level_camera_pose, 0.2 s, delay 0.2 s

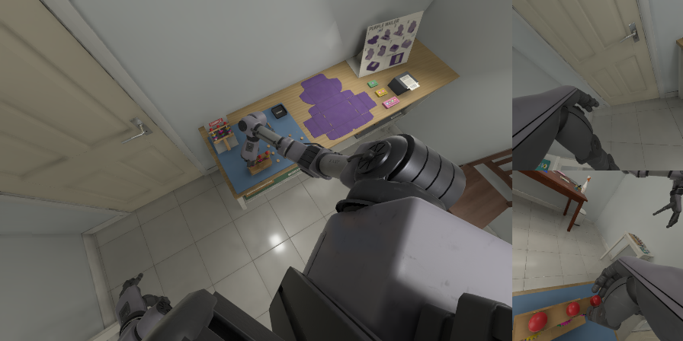R -15 879 350, -1 100 1, -27 1 -96, 24, tips 15 28 124, 22 66 125, 5 66 125, -11 40 66, -27 38 59. L -346 696 -182, 0 100 0, 86 0 -51, 96, tips 15 12 123, 26 -105 124, 5 -106 125, -16 -106 122, -40 -102 103. Base. Camera 1861, 0 95 32, 100 0 0
R496720338499600501473501404024t500500500i500500500m500500500r500500500l500500500 L413674204500600500586500449096t500500500i500500500m500500500r500500500l500500500 B500500500

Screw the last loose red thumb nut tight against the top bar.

R496719338500600500551500414024m500499500
